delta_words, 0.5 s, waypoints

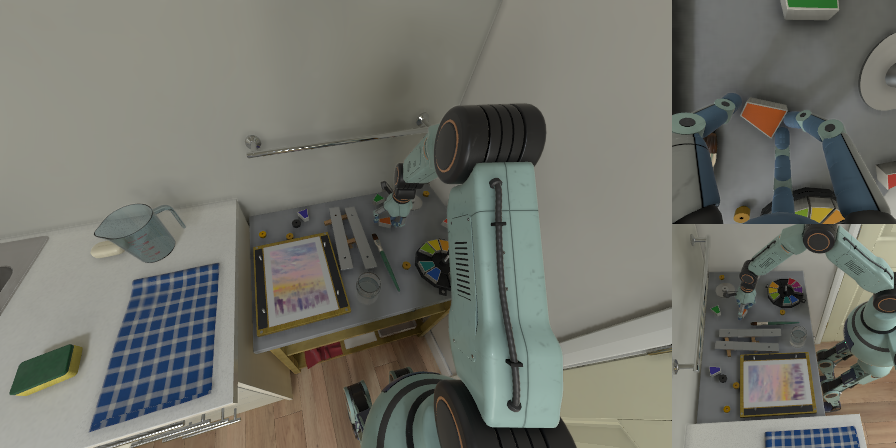R 214 675 568, 2 98 18, 100 -2 -1, 39, tips 0 -61 147, 11 3 146, -10 4 145. Base. Camera 700, 0 78 63, 100 0 0

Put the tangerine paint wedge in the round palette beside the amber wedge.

R up 2 tipnear 10 cw 1 tipleft 1 close 1t500500500i500500500m500500500
